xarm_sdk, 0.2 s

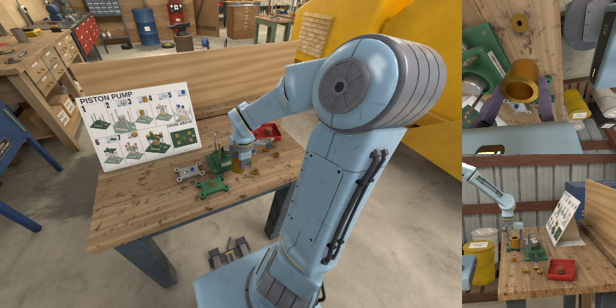R 408 -50 100, 0 -1 -100, -100 0 0, 56. Base. Camera 16 153 572, 67 -28 -69, -38 -92 0
arm.set_servo_cartesian([407.8, -50.2, 100.3, -179.8, -0.5, -89.8])
arm.set_gripper_position(655)
base.move(0.0, 0.0, 0.0)

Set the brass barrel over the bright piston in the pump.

arm.set_servo_cartesian([435.3, -49.7, 134.1, -179.9, -0.5, -89.8])
arm.set_gripper_position(493)
base.move(0.2, 0.0, 0.0)
